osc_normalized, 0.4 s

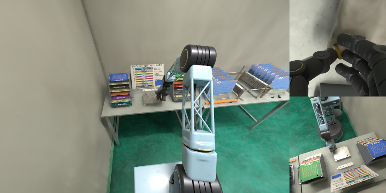R 820 -73 83, 19 6 -98, 94 26 20, 5, tips 0 -13 175, 30 7 176, 0 16 178, -30 7 176. Base. Head -6 43. Camera 23 194 877, 73 -8 -68, -11 -99 0

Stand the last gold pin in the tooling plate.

[0.003, 0.000, -0.054, 0.000, 0.000, 0.000, 1.00, 0.000, 0.000, 0.000, 0.000, 0.000, 0.000, 0.000, -0.007, 0.000, 0.000, 0.000, 0.000, 0.000, 0.000, 0.000, 0.000, 0.000]
